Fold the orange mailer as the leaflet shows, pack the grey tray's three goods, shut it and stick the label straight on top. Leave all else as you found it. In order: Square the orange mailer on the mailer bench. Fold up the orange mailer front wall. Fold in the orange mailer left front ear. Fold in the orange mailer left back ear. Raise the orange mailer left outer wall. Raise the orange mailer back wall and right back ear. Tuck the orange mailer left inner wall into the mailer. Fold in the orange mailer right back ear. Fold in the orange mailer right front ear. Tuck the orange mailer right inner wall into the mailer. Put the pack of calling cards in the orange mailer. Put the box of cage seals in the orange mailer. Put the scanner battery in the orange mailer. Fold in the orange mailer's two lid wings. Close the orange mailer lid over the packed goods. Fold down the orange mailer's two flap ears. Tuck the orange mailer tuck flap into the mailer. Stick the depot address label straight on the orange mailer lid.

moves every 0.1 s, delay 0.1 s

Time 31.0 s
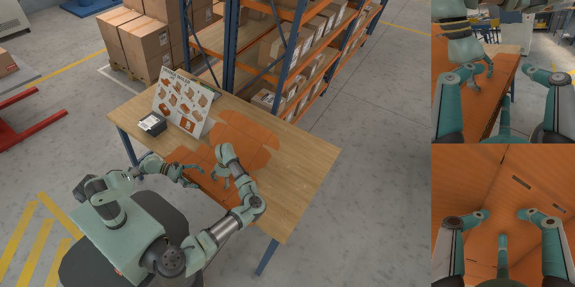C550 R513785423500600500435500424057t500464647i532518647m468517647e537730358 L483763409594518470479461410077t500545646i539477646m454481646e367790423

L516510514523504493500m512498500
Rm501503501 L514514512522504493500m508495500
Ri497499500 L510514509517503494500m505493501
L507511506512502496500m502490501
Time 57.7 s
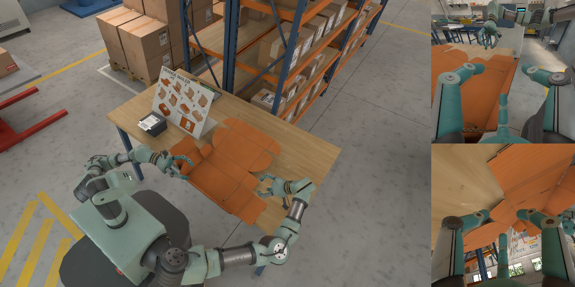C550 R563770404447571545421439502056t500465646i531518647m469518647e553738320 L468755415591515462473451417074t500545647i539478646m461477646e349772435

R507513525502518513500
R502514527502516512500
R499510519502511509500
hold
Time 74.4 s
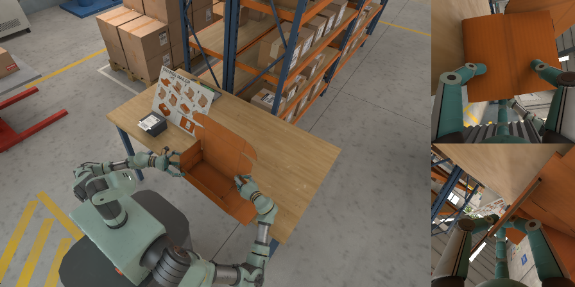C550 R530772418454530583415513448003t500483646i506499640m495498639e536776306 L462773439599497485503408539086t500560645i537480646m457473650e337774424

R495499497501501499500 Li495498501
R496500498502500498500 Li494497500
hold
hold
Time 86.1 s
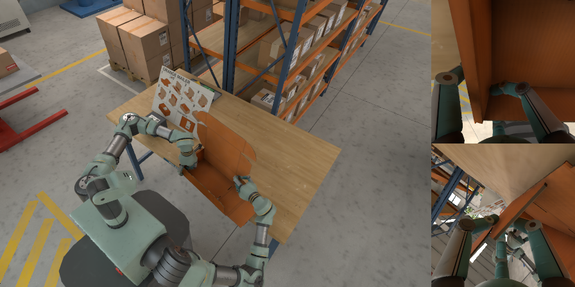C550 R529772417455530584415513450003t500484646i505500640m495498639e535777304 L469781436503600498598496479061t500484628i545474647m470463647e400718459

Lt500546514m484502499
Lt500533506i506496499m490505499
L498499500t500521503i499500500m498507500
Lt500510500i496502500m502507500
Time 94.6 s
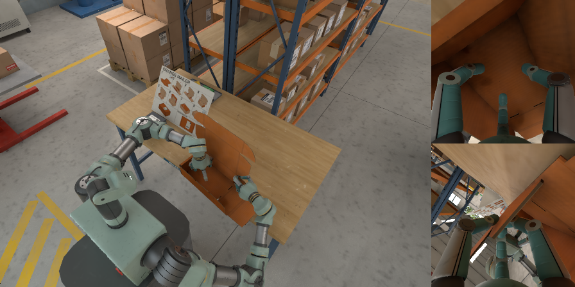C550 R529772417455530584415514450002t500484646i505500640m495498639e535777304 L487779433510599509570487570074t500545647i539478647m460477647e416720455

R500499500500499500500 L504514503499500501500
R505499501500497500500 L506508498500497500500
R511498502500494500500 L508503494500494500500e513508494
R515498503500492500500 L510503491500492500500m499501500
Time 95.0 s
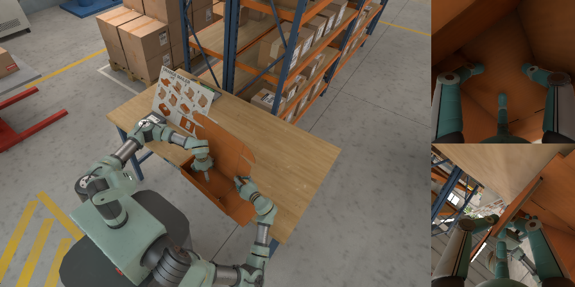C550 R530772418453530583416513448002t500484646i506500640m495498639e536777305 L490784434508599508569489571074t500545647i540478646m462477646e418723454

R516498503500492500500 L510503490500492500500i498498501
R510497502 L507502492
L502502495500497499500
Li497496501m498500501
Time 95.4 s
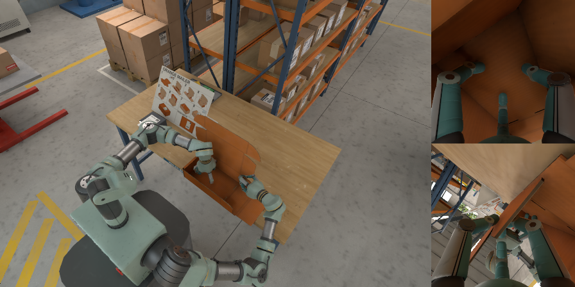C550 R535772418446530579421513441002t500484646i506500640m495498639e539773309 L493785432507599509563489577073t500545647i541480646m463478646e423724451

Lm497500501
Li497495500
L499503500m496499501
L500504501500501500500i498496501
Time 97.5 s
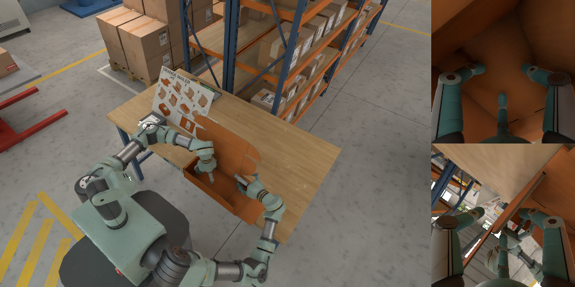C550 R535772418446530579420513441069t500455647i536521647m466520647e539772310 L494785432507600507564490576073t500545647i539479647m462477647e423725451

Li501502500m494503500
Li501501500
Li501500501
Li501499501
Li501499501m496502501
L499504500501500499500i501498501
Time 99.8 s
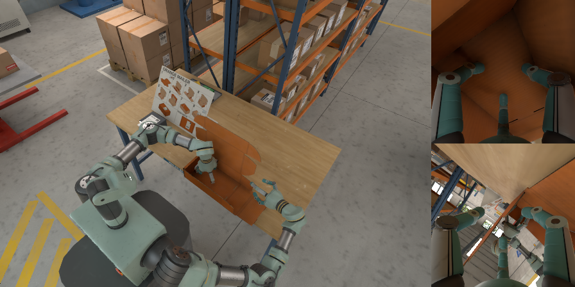C550 R554769404446530579420513441074t500455647i539523647m461522646e545764301 L494785433508599508564489576075t500545647i540478647m459478647e423725451

Lm505499500
Li498494501
Lm505500500
R496497496499502502500
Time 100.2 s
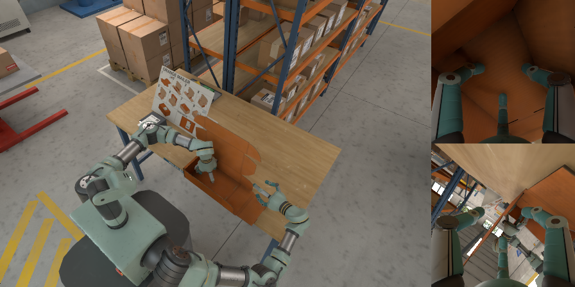C550 R557769402446530579420513441074t500455647i539523647m461522646e545764301 L494785433507599508564489576074t500545647i539478647m461477647e423724451

R493493490497507505500
R487495489496509507500
R481503497497508506500 Lm503501500
R476512508498505504500
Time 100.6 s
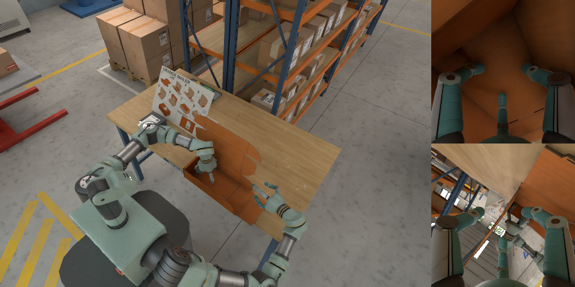C550 R554768399451530582415506447074t500455647i539523647m461522646e544766296 L494785433507599508564489576073t500545647i539478647m462477647e423724451

R473518517 Li498493500
R472515520 Lm502501500
R470508520
R469501508499500499500 Lm501501501
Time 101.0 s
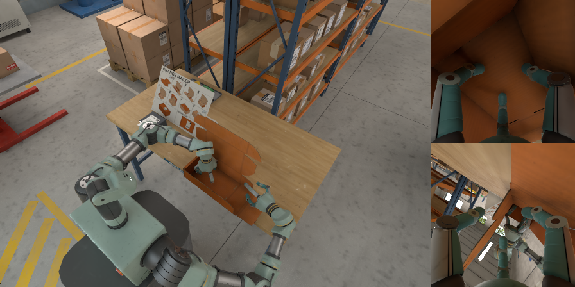C550 R545773405453529583414503450074t500455647i539523647m461522646e540772296 L494785433507599508565489576073t500545647i539477646m463477646e423724451

R466498490497500498500
R462497478494499497500 Lm500501500
R457496478492497496500 Li500498501
R454496491492494495500t500502499e503496498
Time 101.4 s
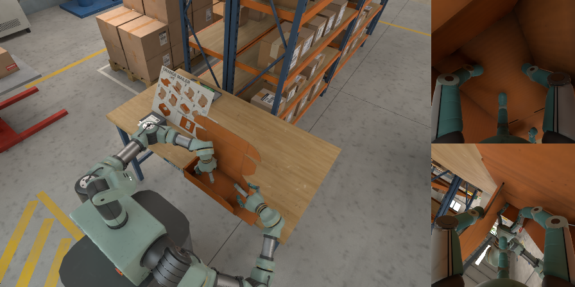C550 R532773402453535581414503449075t500454647i539523647m461522646e538774291 L494785433507599508564489576073t500545647i538474646m463478646e423725451

R453497506493491495500t500503499e504498519 Lm499501501
R459498520495490496500t500505498 Li500500502
R469499530497491498500t500506499 Lm498500501
R481499535 Li501501502
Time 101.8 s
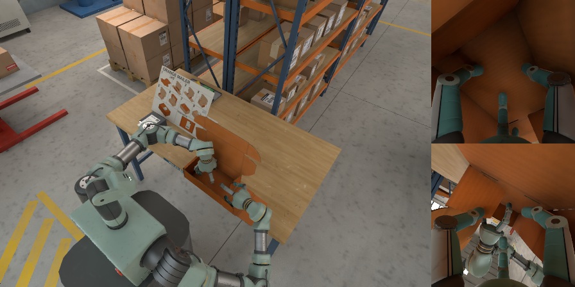C550 R517773404448544573420504440073t500457646i539523647m461522646e539773295 L494785433507599508564489576073t500545647i537474646m463478646e423725451

R490499535500497500500t500501501
R495499527t500496502 Li502502501
Rt500491503 Lm498500500
R501499496500501500500t500489502 Li503503501
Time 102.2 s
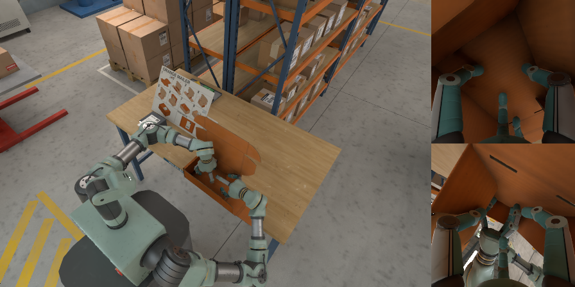C550 R513773416445544571422503437072t500457647i539523647m461522646e539773308 L494785433506599508564490576073t500545647i537475647m462478647e424724451

R504499475500503500500t500489501 Lm497499500
R511498462500505500500t500494499 Li504504502m497499501
R519498460500506500500t500501497 Li504504501
R525497466502506499500t500510496 Li504505501
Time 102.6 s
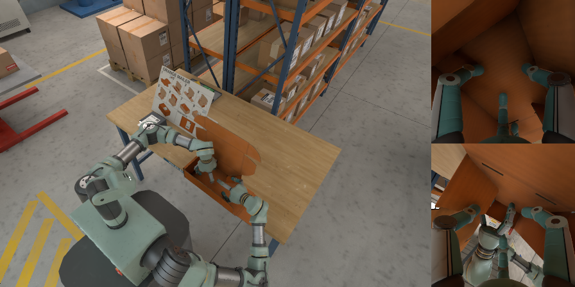C550 R515773409447544572420503440079t500447648i539523647m461522646e539773301 L494785432506599508564490576073t500545647i537475646m462478646e424724451

R525496473506505497500t500508499 Li504505501m496498501
R520494478510503495500t500504501 Li504505501
R514491482514501493500 Li505505501
R510490479516500491500 Li505506501m495498501
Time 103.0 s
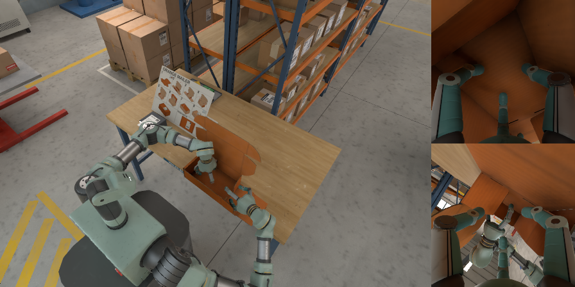C550 R524772398453541579417510446074t500455646i539523647m461522646e539771287 L494785432506599508564490576073t500545647i538476647m462479646e424725451

R509490473515500488500e487504467 Lm495497501
R510492465513501485500 Li505506501
R510493459511502483500 Lm495497501
R501495457508502485500 Lm495497501
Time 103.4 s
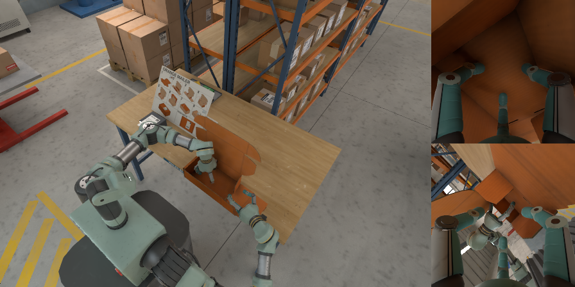C550 R528768388459532585419531450074t500455647i539523647m461522646e534772274 L494785432507599508564490576073t500545647i539478647m462478647e423725451

R484496460505500489500
R469498477502499494500 Lm495498501
R463499503 L498505501i502501501
R474498526 Lm495498501
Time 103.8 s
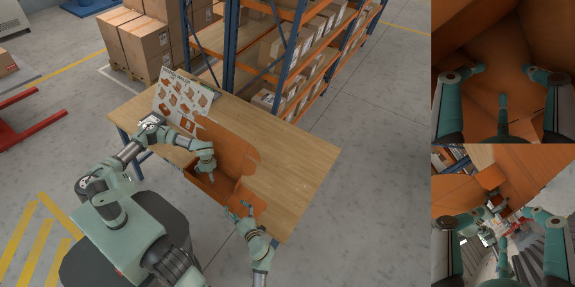C550 R523767374465531588425548453074t500455647i539523647m461522646e528769257 L494785432507599508564489576074t500545647i541481647m461478647e423725451

R496497538 Li501500501
R511496542500499500500 Li501499501
R511497543498498499500 Li501498501
R501497544496495498500i501498500 Li500498501
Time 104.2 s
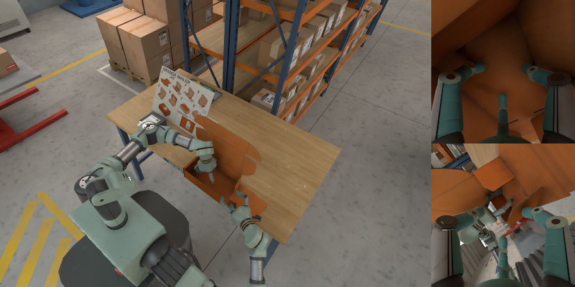C550 R521767386464531588425547453074t500455647i539524647m461522646e532772269 L494785433507599508564489576075t500545647i541481647m460477647e423725451

R489497544494492497500i501496499 Li500497501
R479498539494488496500i501495499
R472498531494485496500i500495499 Li499496501
R470499521495483496500i499498500 Li499496500
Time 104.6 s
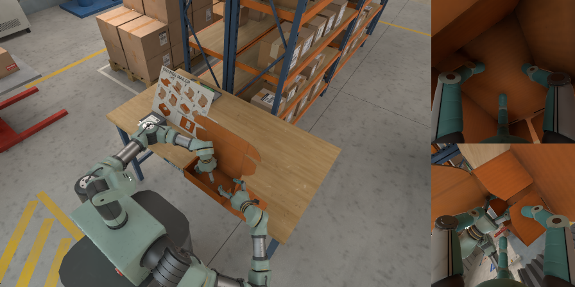C550 R517767403455539581434546441074t500455647i540520646m461522646e539772289 L494785433507599508564489576075t500545647i541480647m460476647e423725451

R469499511496482497500i498501501 Lm497500500
R469500504498482498500i496505502 Li499496500
R470500499499482499500i496509502 Li498496501m498501501
R476499498500486500500i496510501 Li498495501
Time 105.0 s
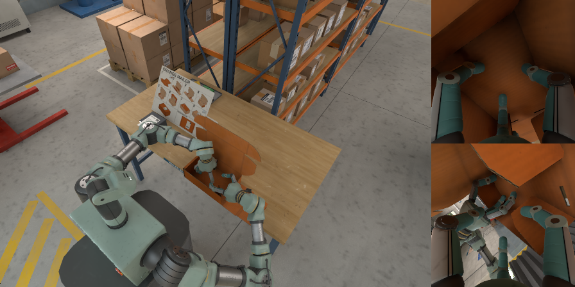C550 R506767407440544567451545426073t500455647i538522647m461522646e542769302 L494785433507599508564489576075t500545647i540479646m460476646e423725451

R486499498500492500500i498508500
R494499499i501502499 Lm499501501
Ri504495498 Li497494501m499502501
Ri507489497
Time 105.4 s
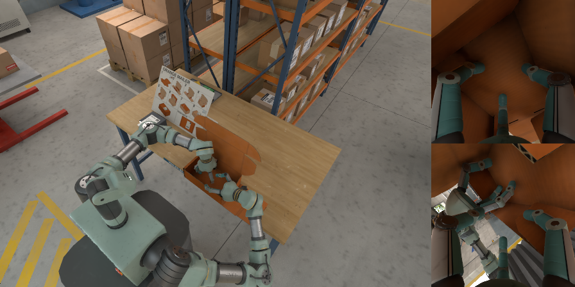C550 R501767406434544560458545421075t500455647i536528647m461522646e542768306 L494785433507599508565489576075t500545647i540479646m460476647e423725451

Ri507487496 Lm500502501
Ri505489497
Ri501496500 Lm500502501
Ri495506504
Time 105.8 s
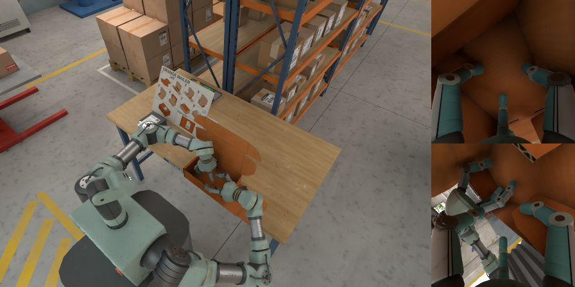C550 R501767406434544561458545421075t500455647i545513643m461522646e542768306 L494785433507599508565489576075t500545647i539476647m460477647e423725451

R510499501500505500500i487510504
R524498501500513500500i486510504e498504487 Lm500502500
R535498496501519501500i488511502 Li499499500
R538498489502521502500i494511501 Lm501502500
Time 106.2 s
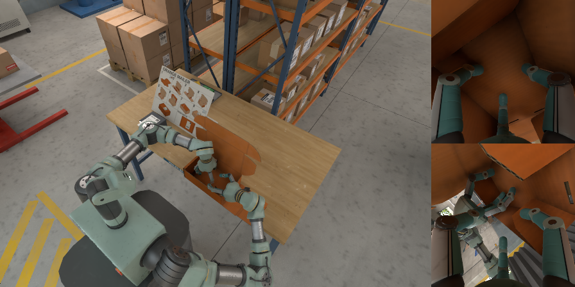C550 R507767406440544567451545426071t500455647i533524648m461522646e542768304 L494785433507599508565490576075t500545647i538475647m460477647e423725451

R537499480504521503500i503506499 Li500500501
R534499471506520503500i510498497 Li500501501
R527501462507516504500i509493498 Li500501501
R519502455508512504500i506493499 Li500501501
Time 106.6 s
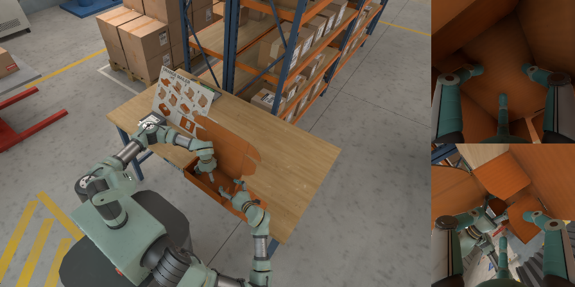C550 R521767398458538582432547444074t500455647i535528647m461522646e539771288 L494785433507599508564490576074t500545647i538475646m460478647e423725451

R509502451506509503500 Li500502501
R501500450503508501500
R500504452501507500500i500499500e475492446 Li500502501
R502512454500505500500e472495451 Li500502501
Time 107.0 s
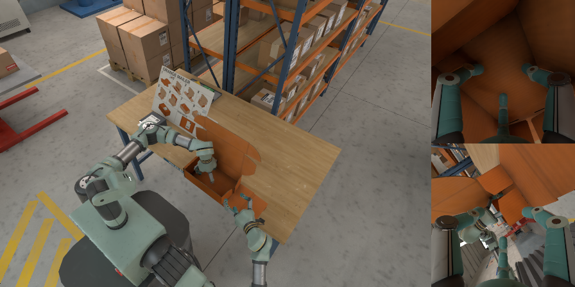C550 R524767380467531589424548456074t500455647i539523647m461522646e531770265 L494785432507599508564490576074t500545647i539476646m461478647e423725451

R504514466500503500500e476498466 Lm501501500
Re488499483 Li501503501
R500502496
Lm501500501
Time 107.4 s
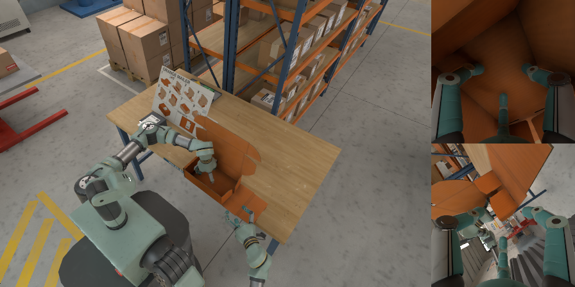C550 R526771369471531591423548459074t500455647i539523647m461522646e523769251 L494785432507599508564490576074t500545647i539476646m461479646e423725451

hold
R499499500
Li501504501
Rt500485500 Lm501500500
hold
Lm501499500
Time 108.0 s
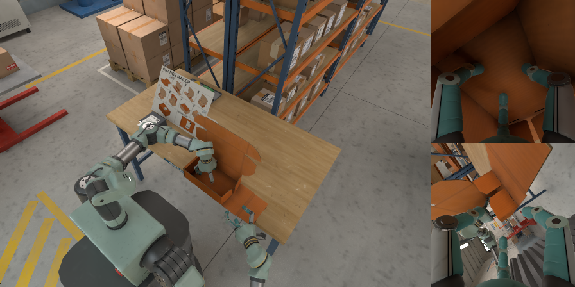C550 R526771369471531590423548459075t500455647i539523647m461522646e523769251 L494785432507599508564490576074t500545647i539476646m461478647e423725451

Li501505501
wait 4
Lm501498501
hold
Li501506502
Li501506501
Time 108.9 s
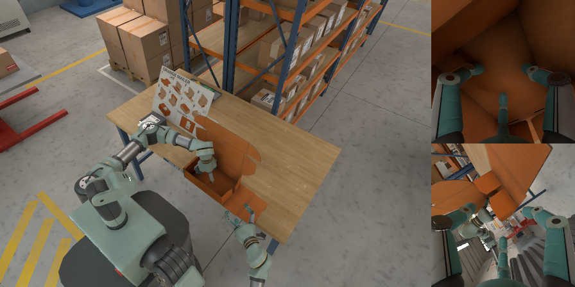C550 R526771369471531590423548459084t500440647i539523647m461522646e523769251 L494785432507599508564490576074t500545647i539477647m461478647e423725451

hold
hold
R501510499
R504522497
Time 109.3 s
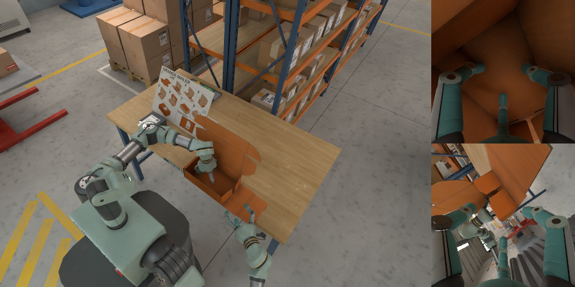C550 R526771369471531590423548459084t500440647i539523647m461522646e523769251 L494785432507599508564490576074t500545647i540480647m461478647e423725451

R505530496 Li499501500
R507528497 Li499500500
R510518505 Lm501498500
R513507513 Li498499501
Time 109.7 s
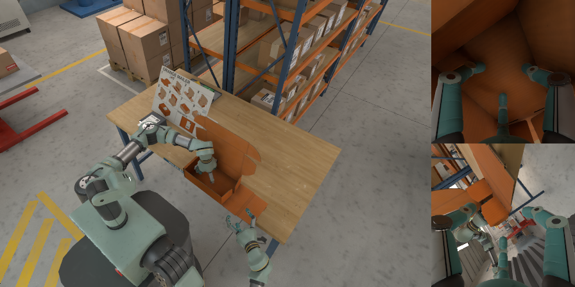C550 R528781368471531590423548459084t500440647i539523647m461522646e519772250 L494785433507599508564489576074t500545647i540481647m461477647e423725451

R515499519 Li498498501
R515495520 Lm501499500
R510479514503500500500 Li498497500
R502463507507500499500
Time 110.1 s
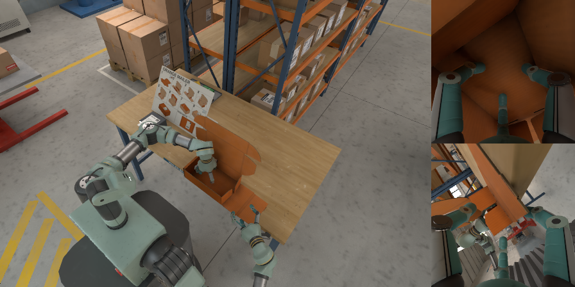C550 R533782374471531590423548458084t500440647i539523647m461522646e523773257 L494785433507599508564489576074t500545647i540480647m461477647e423725451

R494455503512498496500 Li497497500
R489457504515496493500i499499500 Li497497501
R487462507518495492500i498498500 Li497496501m501500501
R485466509519495491500i496496500 Lm502501501
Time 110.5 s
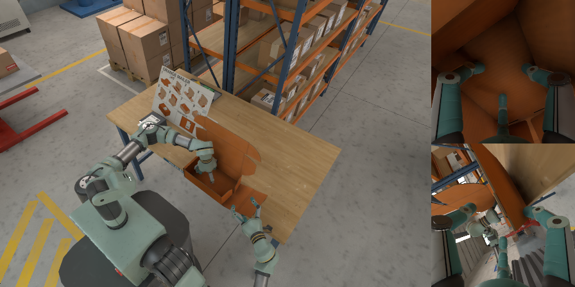C550 R532767376469519593427558464085t500440647i541524647m461522646e524774259 L494785433507599508564489576074t500545647i540480646m460477646e423725451

R483474510520495492500i495495499 Li497495501
R482480511521496493500i494494499
R481485512522496494500i494494499 Li496495501
R480488513521496493500i496496500
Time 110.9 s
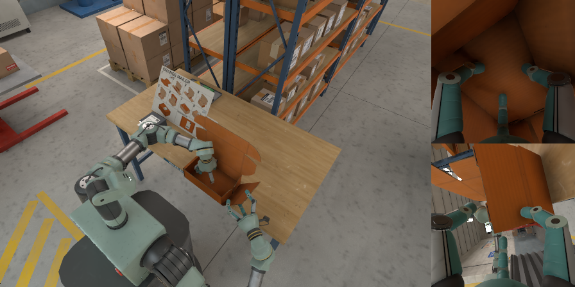C550 R527758380465501594435571475083t500440647i538521646m461522646e520782265 L494785433507599508564489576074t500545647i540479646m460476647e423725451

R476496517519497492500i498500501 Li496494501
R473504520516498490500i502504501 Lm502502501
R478514518508498492500i506508501
R487521514499499495500i510512500e493508511
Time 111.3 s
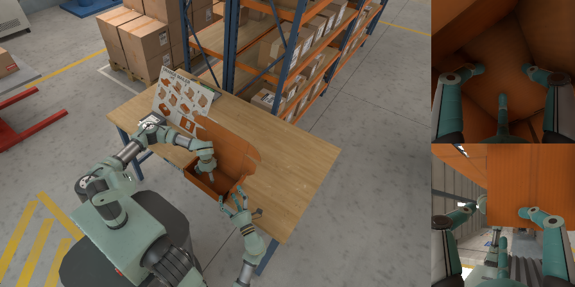C550 R518756386460481590445583492081t500440647i536520647m461522646e512792275 L494785433507599508565489576074t500545647i538477647m460477647e423725451

R494526510493500497500i511512500 Lm503502500
R495525509492500498500i508508499
R496517506494500499500i502501499
Ri494494499 Li500498501
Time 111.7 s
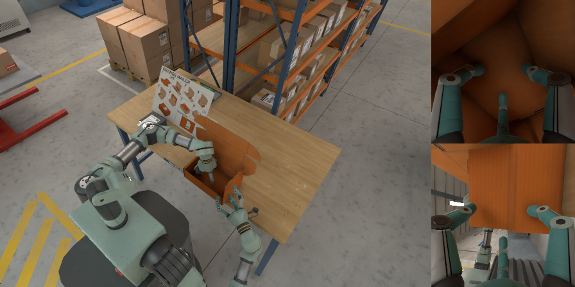C550 R516765390459489590448584487090t500440647i546529646m461522646e510794277 L494785433507599508564489576073t500545647i537475647m461477647e423725451

hold
Li501500501
hold
R498499501499499499500 Li502501501
R497499503495498494500
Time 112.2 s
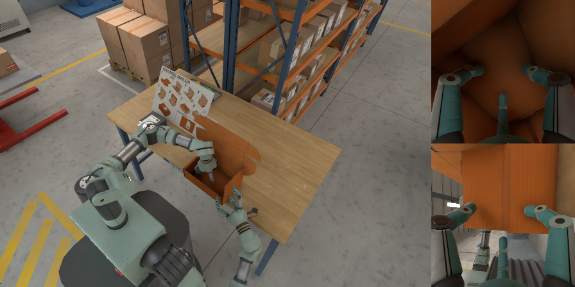C550 R516767391459491591448584485087t500440647i543524646m461522646e510793277 L494785432507599508564490576073t500545647i537475647m461478647e423725451

R495499505491498489500 Li503501501
R495498506488498485500 Li503502501
R494498506486498484500 Li504502501
R494499506486497484500i498500500 Li504503501
